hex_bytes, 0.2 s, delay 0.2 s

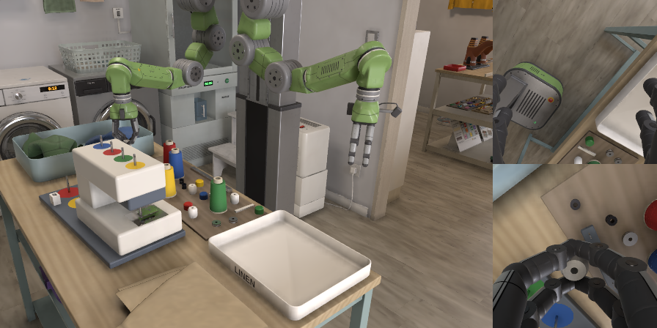R -418 525 1417, 1 100 1, 99 -1 14, 0, tips 20 -2 146, 18 4 146, -18 2 144, -18 -3 145. L 325 424 1096, 0 100 0, -31 0 -95, 126, tips 18 74 147, 18 -74 147, -18 -74 147, -18 74 147. Base. Camera 1422, 1 39 92, 100 -1 0

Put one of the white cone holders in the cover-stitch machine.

5FD660839800800800FFF800800800800800800800800800800800800800806802800800800000800800800800800800800800800800800800800800800
